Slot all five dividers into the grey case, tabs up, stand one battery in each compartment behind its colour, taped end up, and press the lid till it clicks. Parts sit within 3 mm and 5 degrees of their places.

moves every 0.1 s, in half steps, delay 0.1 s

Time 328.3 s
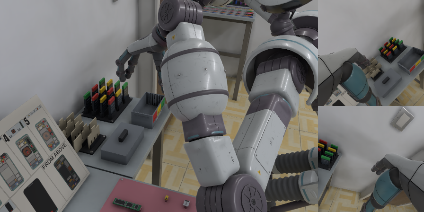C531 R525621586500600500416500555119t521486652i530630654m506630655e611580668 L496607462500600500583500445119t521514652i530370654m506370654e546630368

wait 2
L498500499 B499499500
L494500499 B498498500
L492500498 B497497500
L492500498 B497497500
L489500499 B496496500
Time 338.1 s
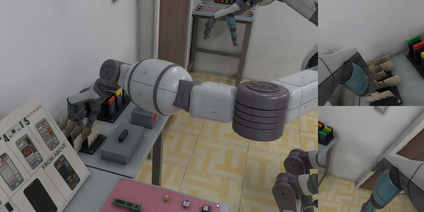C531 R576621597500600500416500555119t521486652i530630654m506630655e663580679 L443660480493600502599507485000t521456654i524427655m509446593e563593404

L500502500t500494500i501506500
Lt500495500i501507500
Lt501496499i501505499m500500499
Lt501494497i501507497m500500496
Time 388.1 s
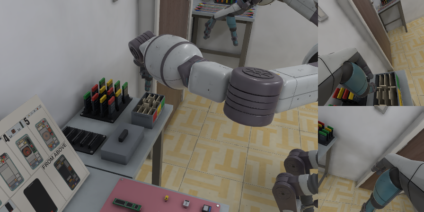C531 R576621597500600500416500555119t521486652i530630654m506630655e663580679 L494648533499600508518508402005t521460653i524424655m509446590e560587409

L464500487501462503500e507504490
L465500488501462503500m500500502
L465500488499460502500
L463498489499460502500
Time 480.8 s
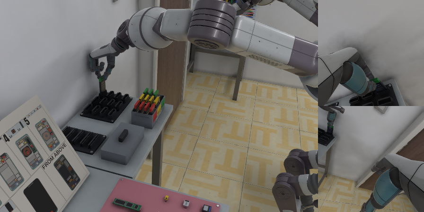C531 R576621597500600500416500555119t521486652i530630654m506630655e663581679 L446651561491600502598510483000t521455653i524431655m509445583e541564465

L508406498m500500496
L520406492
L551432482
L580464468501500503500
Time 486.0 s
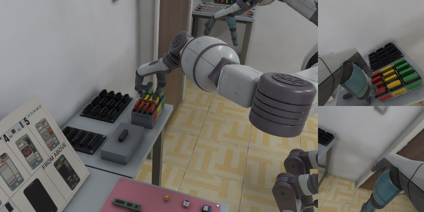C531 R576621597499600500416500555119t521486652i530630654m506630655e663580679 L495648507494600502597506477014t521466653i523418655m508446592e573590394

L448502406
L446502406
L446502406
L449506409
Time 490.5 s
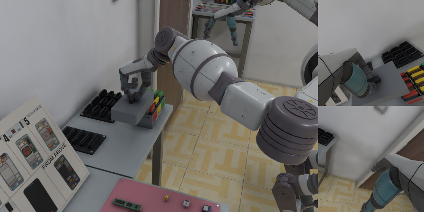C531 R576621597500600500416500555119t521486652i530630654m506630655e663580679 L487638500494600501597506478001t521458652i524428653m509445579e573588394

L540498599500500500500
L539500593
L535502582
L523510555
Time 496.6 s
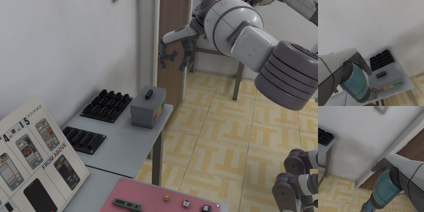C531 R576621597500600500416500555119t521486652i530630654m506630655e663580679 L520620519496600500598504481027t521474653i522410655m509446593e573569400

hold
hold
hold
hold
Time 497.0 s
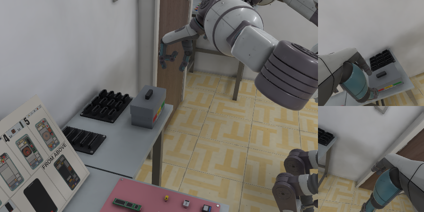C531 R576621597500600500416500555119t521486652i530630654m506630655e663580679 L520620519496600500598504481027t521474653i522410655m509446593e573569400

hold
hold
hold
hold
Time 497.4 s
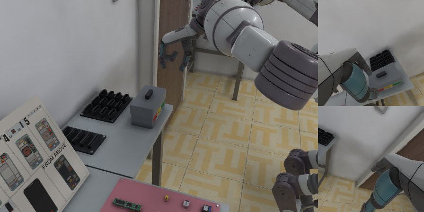C531 R576621597500600500416500555119t521486652i530630654m506630655e663580679 L520620519496600500598504481027t521474653i522410655m509446593e573569400

done
